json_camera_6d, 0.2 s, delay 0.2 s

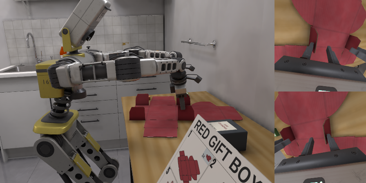R 215 59 1084, 21 83 51, -8 54 -84, 45. L 238 14 1246, 13 99 -6, -18 -3 -98, 44. Base. Camera 428, -4 -96 -26
{"right": {"position": [0.215, 0.059, 1.084], "rotation": [0.976, -0.135, -0.173, -0.075, 0.536, -0.841], "gripper": 0.045}, "left": {"position": [0.238, 0.014, 1.246], "rotation": [0.976, -0.138, -0.171, -0.177, -0.033, -0.984], "gripper": 0.044}, "base": [0.000, 0.000, 0.000]}

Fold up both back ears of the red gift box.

{"right": {"position": [0.221, 0.078, 1.123], "rotation": [0.974, -0.139, -0.178, -0.033, 0.690, -0.723], "gripper": 0.022}, "left": {"position": [0.235, 0.050, 1.222], "rotation": [0.975, -0.138, -0.174, -0.203, -0.229, -0.952], "gripper": 0.022}, "base": [0.000, 0.000, 0.000]}
